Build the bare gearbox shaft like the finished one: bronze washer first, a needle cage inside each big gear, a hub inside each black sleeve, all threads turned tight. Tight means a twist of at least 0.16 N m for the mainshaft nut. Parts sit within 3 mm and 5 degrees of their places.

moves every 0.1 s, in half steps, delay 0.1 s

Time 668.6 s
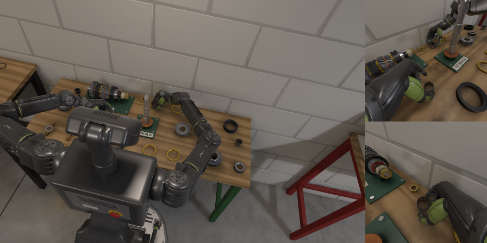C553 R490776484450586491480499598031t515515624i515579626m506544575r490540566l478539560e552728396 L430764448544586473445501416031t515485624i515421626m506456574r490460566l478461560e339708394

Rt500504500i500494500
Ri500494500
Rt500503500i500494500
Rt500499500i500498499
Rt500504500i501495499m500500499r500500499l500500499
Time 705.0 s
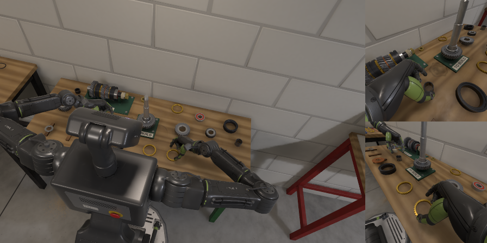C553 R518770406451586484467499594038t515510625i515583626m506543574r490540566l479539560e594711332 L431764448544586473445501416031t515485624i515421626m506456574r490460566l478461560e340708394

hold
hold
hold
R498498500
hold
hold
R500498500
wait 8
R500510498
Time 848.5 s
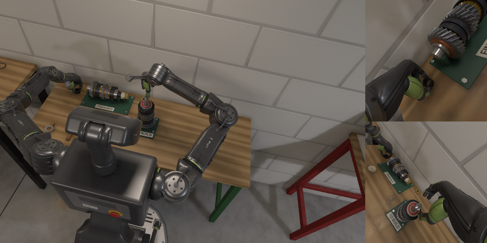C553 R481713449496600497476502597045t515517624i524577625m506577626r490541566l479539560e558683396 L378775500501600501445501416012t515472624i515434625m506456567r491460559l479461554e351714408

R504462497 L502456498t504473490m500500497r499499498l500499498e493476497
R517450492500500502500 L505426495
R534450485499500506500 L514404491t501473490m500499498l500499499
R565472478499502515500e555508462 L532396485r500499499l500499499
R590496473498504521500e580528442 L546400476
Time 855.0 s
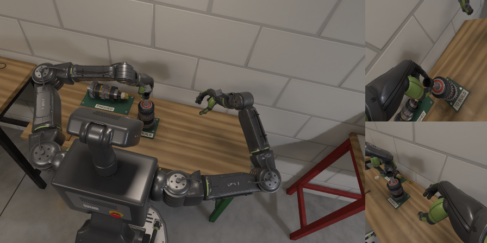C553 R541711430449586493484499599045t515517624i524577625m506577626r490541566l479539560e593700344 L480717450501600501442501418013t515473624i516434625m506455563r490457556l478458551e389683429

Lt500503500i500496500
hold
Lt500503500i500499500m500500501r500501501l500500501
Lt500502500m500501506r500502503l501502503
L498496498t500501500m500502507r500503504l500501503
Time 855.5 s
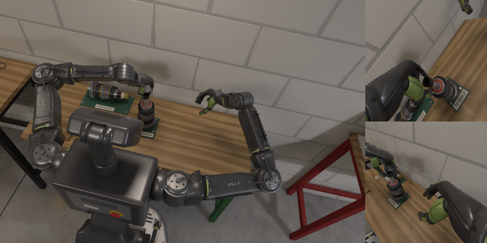C553 R541710430449586493484499599045t515517624i524577625m506577626r490541566l479539560e593700344 L480718450501600501442501419020t515477624i515429626m506455563r490457556l478458551e389683429

L498486498m500501507r500501506l501502505
L498476498m500500506r500501504l500501503
L498474498m500499503l500500503
L496478501m500500502r500500502l500500502
L496486499m500500501r500500502
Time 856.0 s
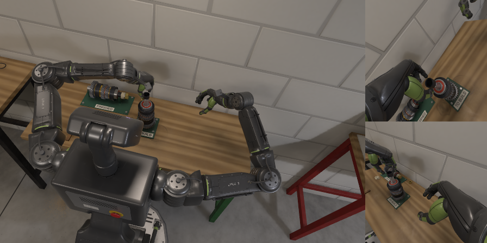C553 R541710430449586493484499599045t515517624i524577625m506577626r490541566l479539560e593700344 L480714450501600501442501419020t515478624i515429626m507457573r490460563l478460557e389681429

Lr500500502
L498498498r500500502l501500501
Lt500495500i500506500
Lt500499500i500502500
Lt500494499i501507498r500500499
Lt500496500i500506500r499500500
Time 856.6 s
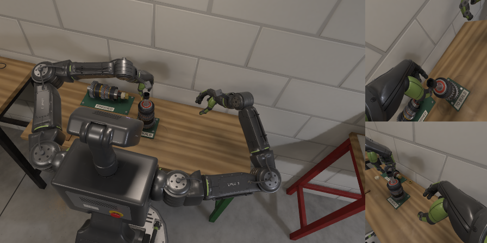C553 R541711430449586493484499599045t515517624i524577625m506577626r490541566l479539560e593700344 L479712450501600501442501419016t515475624i515432626m507457573r490460566l479460559e390680429

Lt500492500i500503500
Lt500498501i500502501r500500501
Lt500497500i500503500
Lt500499500i500502500
Lt500492498i501508498m500500499r500500499l500500499
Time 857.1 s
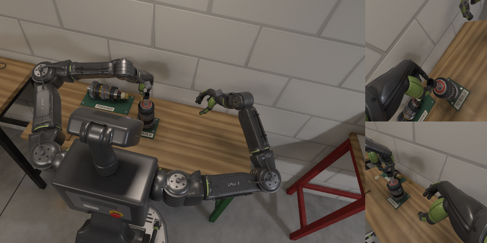C553 R541710430449586493484499599045t515517624i524577625m506577626r490541566l479539560e593700344 L479712450501600501442501419007t515470624i516437626m507457574r490460566l479460559e390680429

Lt500498499i500503499m500500501r500500499l500501500
Lt500494498i501506498m500500499r500500498l500500499
Lt500501500i500499500m500500501r500500501l500500501
Lt500496499i500504499m500500499r500500499l500500499
Lt501492498i501508498m500500497r500500497l501500497
Lt501491497i502509497r500500497l501499497
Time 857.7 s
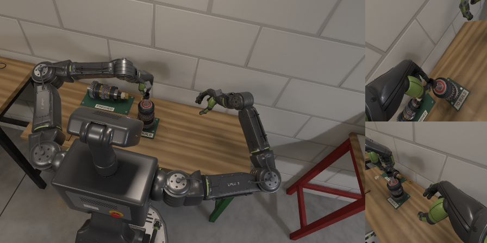C553 R541710430449586493484499599045t515517624i524577625m506577626r490541566l479539560e593700344 L479712450501600501442501419000t515464623i516444624m507457574r490460565l479461559e390680429

Lt499506502i498492502m500500502r500500502l500500502
L498500498i498491502m500500502r500500502l500500502
L498506498m500500502r500500502e498496498
L498516498m499500501r500500501l500500501
L496524499
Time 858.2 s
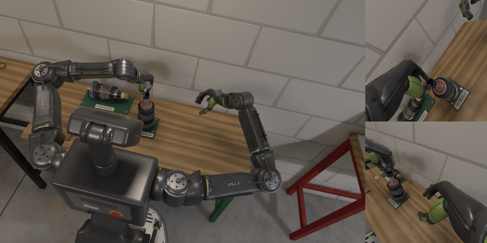C553 R541710430449586493484499599045t515517624i524577625m506577626r490541566l479539560e593700344 L480713450501600501442501419001t515466624i516442624m507457573r490460565l479461558e389680429

L498532498i499497502
L498538500i499496501
L498538502t501495499i500502499m500500499r500500499l500500499
L498530500t502490498i501507497m501500497r500500497l501500497
L498530502t502489498i501509497
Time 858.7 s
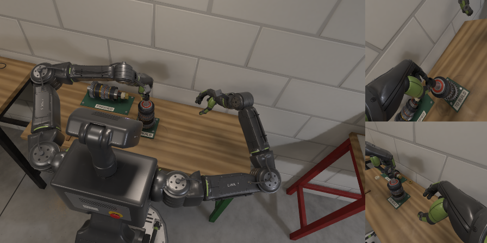C553 R541710430449586493484499599045t515517624i524577625m506577626r490541566l479539560e593700344 L479716450502600502442502419000t514464623i516443624m506457574r490460566l478461559e389682429

L499526504498502502500t503489497i501507498m500500497r500500497l501499497
Lt502504501i498489504m500500502r500500502l500500502
Lt502505502i497485505r500500502l500501504
L498522502i497483505l500501503
Lt503505501i497480505m500500501r500500502
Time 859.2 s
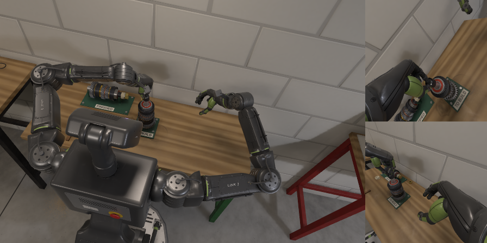C553 R541710430449586493484499599045t515517624i524577625m506577626r490541566l479539560e593700344 L479717450501600502441502419000t514464624i517451622m507457573r490460564l479461558e389682429

Lt503505501i497478505
L498500502500500500500i497477506
Lt502504501i496475506
Lt500501500i497481503
Lt499498500i499495501
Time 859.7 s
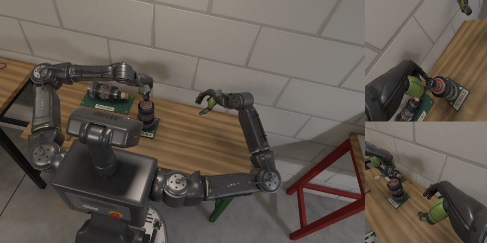C553 R541710430449586493484499599045t515517624i524577625m506577626r490541566l479539560e593700344 L479717450501600502441502419009t516469625i515433627m507457574r490460566l479461559e389682429

Li501511498
Lt499495499i502514498
L498498500498498500500t499495499
L500494502496496501500t499495499i501505499
L500494500t499495499i500503499
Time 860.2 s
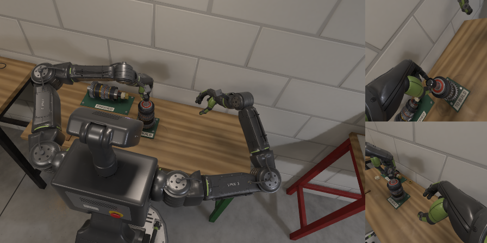C553 R541710430449586493484499599045t515517624i524577625m506577626r490541566l479539560e593700344 L479717450501600501442501419007t516469625i515437626m507457574r490460566l479461559e389682429

L500494498500498498500
hold
hold
Lt500501500i500499500
hold
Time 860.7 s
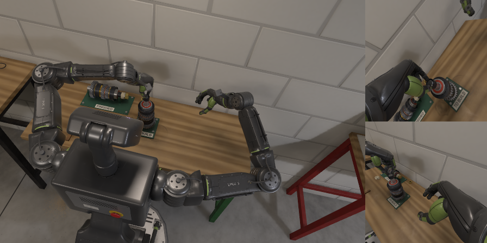C553 R541710430449586493484499599045t515517624i524577625m506577626r490541566l479539560e593700344 L480716450502600499443500418001t515465624i516440625m507457574r490460566l479461559e389682429

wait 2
L496504499
L496512499
L498516498
L497524496t501501500
L497526496
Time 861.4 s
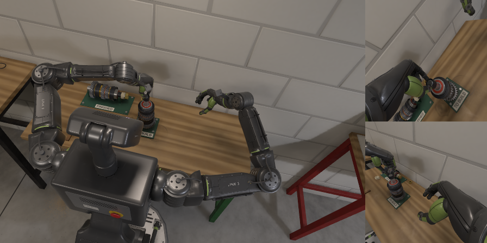C553 R541710430449586493484499599045t515517624i524577625m506577626r490541566l479539560e593700344 L480717450502600500443502418003t514466624i516440625m507457574r490460566l479461559e389683429

L495520497498500502500
hold
hold
L496512499t502502501i500500501
L498506498
L498500498
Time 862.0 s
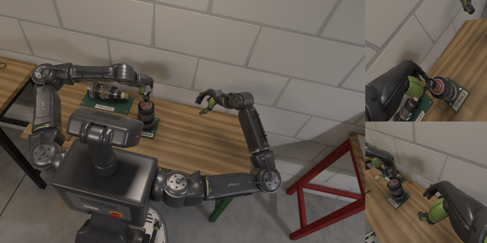C553 R541710430449586493484499599045t515517624i524577625m506577626r490541566l479539560e593700344 L480718450502600501443502418003t514466624i516439625m507457574r490460566l479461559e389683429

L498496498t501503501i499498500
L498496498
hold
Lt499500500
Lt499499500
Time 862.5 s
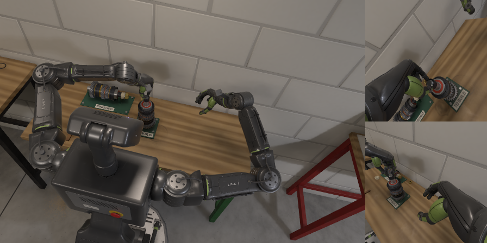C553 R541711430449586493484499599045t515517624i524577625m506577626r490541566l479539560e593700344 L480718450501600500443500418007t516469625i515439626m507457574r490460566l479461559e389683429

Lt499499499
hold
L498504498
L498512498
L495520497
L495528497
L495534497t501500501
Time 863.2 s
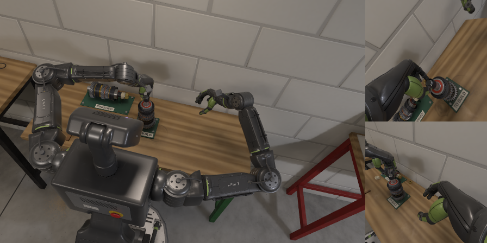C553 R541710430449586493484499599045t515517624i524577625m506577626r490541566l479539560e593700344 L480718450502600500443501418006t514468624i515438626m507457574r490460566l479461559e389683429

L497536496
L497530496
hold
hold
L495526497t502498500
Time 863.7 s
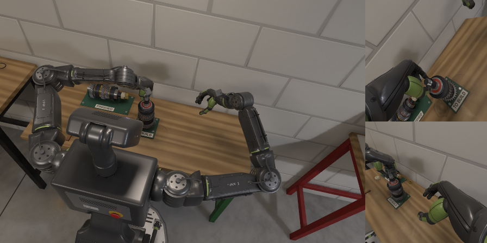C553 R541710430449586493484499599045t515517624i524577625m506577626r490541566l479539560e593700344 L480722450502600501443502418007t514469625i515438626m507457574r490460566l479461559e389685430

L495534497
L495540497
L498540498e500512502
L497538496t502497499i501502499
L497536496i500502499
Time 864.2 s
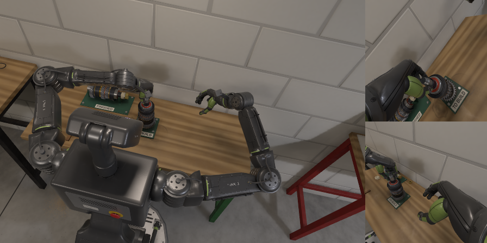C553 R541710430449586493484499599045t515517624i524577625m506577626r490541566l479539560e593700344 L480726450502600501443502418008t515470625i515438625m507457573r490460566l479461559e388687430

Lt502496499m499500501
Lt501496499i500499500
Lt500493499i500502500m500500501r500499498l500500499
Lt500494499m500500499r500500497l500500498
Lm500500498r500500497l500500497
Lm500500497r500500497
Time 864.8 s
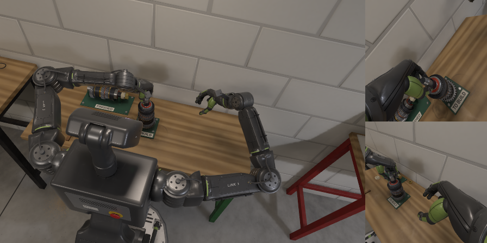C553 R541710430449586493484499599045t515517624i524577625m506577626r490541566l479539560e593700344 L480726450503600501443503418008t515471625i515438624m506456572r490460565l479461559e388687430

Lt500496499m500500498r500500499
L497522496t500499500i500501500m500500501r500500501l500500501
L497510496t500501500i500499500m500500502
L498502498t500503500i500497500
L498494498t500503500i500497500
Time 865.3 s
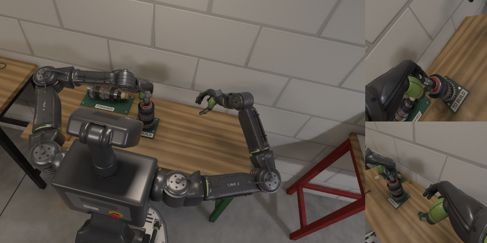C553 R541711430449586493484499599045t515517624i524577625m506577626r490541566l479539560e593700344 L480726450502600500443501418010t514471625i515437624m506456571r491460563l478461557e389687430

L498492498t500503500
hold
Li500499501m500500501r500500501l500500501
Li500498501m500500502r500500502l500500502
L498496498t501500500
L498482498m500500502l501500501
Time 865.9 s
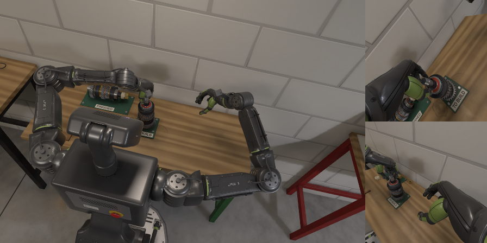C553 R541710430449586493484499599045t515517624i524577625m506577626r490541566l479539560e593700344 L480725450501600500443500418015t514475624i516433625m506456572r491460565l478461558e389686430

L498462498i499499500
L496442499
L494434499t500505500i500494500
L484448501500496498500t500512500i500488500
L472472504501490496500i500490500e478484490
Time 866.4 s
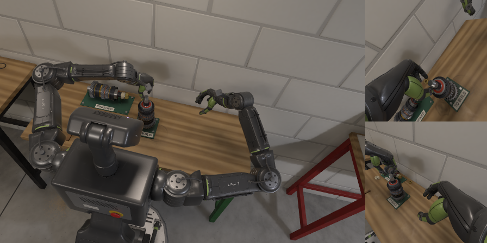C553 R541710430449586493484499599045t515517624i524577625m506577626r490541566l479539560e593700344 L479715450501600500443500418017t515476624i515430625m506456574r491460566l479461559e389682429

L450500506500480492500
L434520508501472487500t500502500
L422536510501468485500
L419540511501466484500
L417542511501464484500
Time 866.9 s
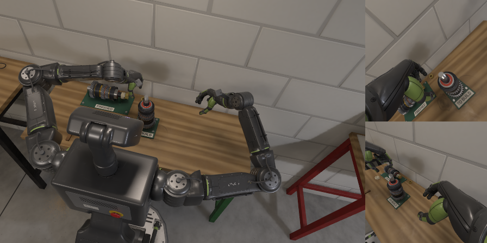C553 R541710430449586493484499599045t515517624i524577625m506577626r490541566l479539560e593700344 L466716453510599502461505408033t515486625i515421625m506456574r491460566l479461559e376684425

L417542511501466485500
L419542511501466485500e432532459
L418542509499466486500e435526454
L416542509499466486500
L417542511501466485500
